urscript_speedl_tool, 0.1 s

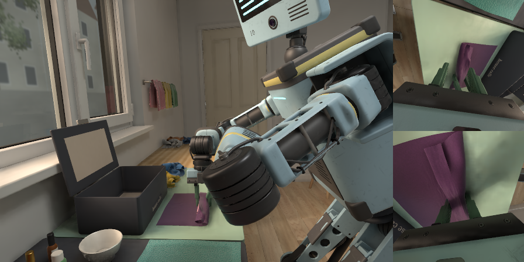R 7 375 809, -2 99 -16, 99 0 -12, 33. L 49 314 707, -40 89 23, -89 -43 12, 46. Base. Camera 389, -1 14 99, 100 5 0

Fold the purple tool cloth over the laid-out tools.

speedl(in_tool([0.000, 0.000, 0.000, 0.00, 0.00, 0.00]), a=5) # right
rq_move(189) # right
speedl(in_tool([0.000, 0.000, 0.000, 0.00, 0.00, 0.00]), a=5) # left
rq_move(149) # left
set_base([0.000, 0.000, 0.00])
